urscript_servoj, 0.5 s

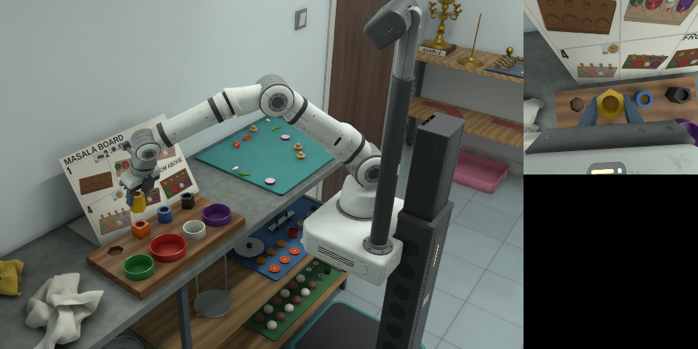R joints -52 44 68 -20 57 64, 546 518 156, 35 -2 -94, -4 -100 1, 42. Torso joints 494. Base. Camera -558 1335 1043, 52 -68 -52, -79 -61 1
servoj([-0.9071, 0.7751, 1.1937, -0.3498, 0.9900, 1.1097])
rq_move(158)
set_torso([0.494])
set_base([0.000, 0.000, 0.0000])

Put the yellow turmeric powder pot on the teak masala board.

servoj([-1.0079, 1.0863, 0.7356, -0.3348, 1.1462, 1.1286])
rq_move(181)
set_base([0.000, 0.000, -0.0002])
